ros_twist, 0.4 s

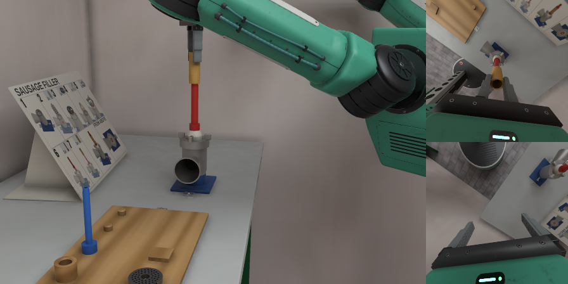R 573 75 369, 0 0 -100, 0 100 0, 110. L 489 370 330, -1 0 -100, 95 -30 0, 27. Camera -384 981 393, 77 -59 -25, -61 -80 2

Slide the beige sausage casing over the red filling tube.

right_twist: {linear: {x: 0.000, y: 0.000, z: 0.000}, angular: {x: 0.00, y: 0.00, z: 0.00}}
right_gripper: {position: 0.110}
left_twist: {linear: {x: -0.001, y: -0.001, z: -0.118}, angular: {x: 0.00, y: 0.00, z: 0.00}}
left_gripper: {position: 0.026}
